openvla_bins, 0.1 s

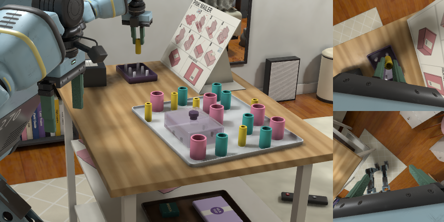R -197 5 1042, -2 92 38, -28 37 -89, 110. L -111 -278 2140, 3 85 53, 97 11 -23, 21. Base. Camera 698, 2 -92 -38

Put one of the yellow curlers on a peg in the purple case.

128 128 128 128 128 128 255 128 128 128 128 128 128 43 128 128 128
